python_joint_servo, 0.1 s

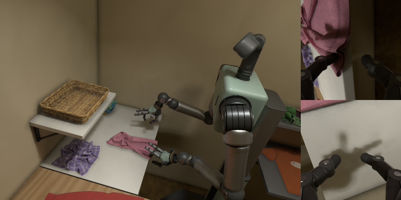R joints -3 4 -9 115 6 -92 3, 501 -200 913, 33 0 -94, 94 2 33, 31, tips 0 -25 145, 23 102 129, 0 23 147, -23 102 129. L joints -18 17 -52 99 36 -20 7, 393 30 793, 80 -21 -57, -55 15 -82, 36, tips 0 26 145, 23 -103 129, 0 -28 147, -23 -102 129. Torso joints 865. Base. Camera 309 959 1833, 14 -83 -53, -96 -25 13
right.servo_j([-0.056, 0.076, -0.165, 2.011, 0.100, -1.609, 0.058])
right.gripper.move(0.031)
right.move_thumb(0.000, -0.025, 0.145)
right.move_index(0.023, 0.102, 0.129)
right.move_middle(0.000, 0.023, 0.147)
right.move_ring(-0.023, 0.102, 0.129)
left.servo_j([-0.315, 0.299, -0.900, 1.721, 0.630, -0.341, 0.124])
left.gripper.move(0.036)
left.move_thumb(0.000, 0.026, 0.145)
left.move_index(0.023, -0.103, 0.129)
left.move_middle(0.000, -0.028, 0.147)
left.move_ring(-0.023, -0.102, 0.129)
torso.move(0.865)
base.move(0.000, 0.000, 0.000)

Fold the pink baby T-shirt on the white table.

right.move_index(0.023, 0.102, 0.130)
left.servo_j([-0.315, 0.300, -0.899, 1.728, 0.632, -0.346, 0.120])
left.gripper.move(0.026)
left.move_thumb(0.000, 0.020, 0.145)
left.move_middle(0.000, -0.023, 0.147)
left.move_ring(-0.023, -0.103, 0.129)
